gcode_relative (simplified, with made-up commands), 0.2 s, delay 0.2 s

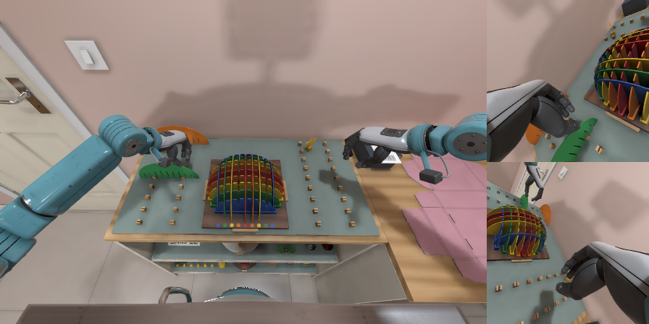R 449 -298 215, 11 9 -99, 77 63 14, 20, tips 15 30 124, 21 64 125, 4 64 125. L 508 190 145, 1 -3 -100, -93 37 -2, 18, tips 15 -30 125, 21 -63 126, 4 -63 126. Base. Head 0 52. Camera 121 0 625, 61 0 -79, 0 -100 0

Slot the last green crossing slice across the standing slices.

T1 G91 G1 X0.0 Y0.0 Z0.0 A0.0 B0.0 C0.0 S19.7
T2 G91 G1 X5.1 Y27.5 Z-4.4 A0.8 B0.1 C7.7 S18.2
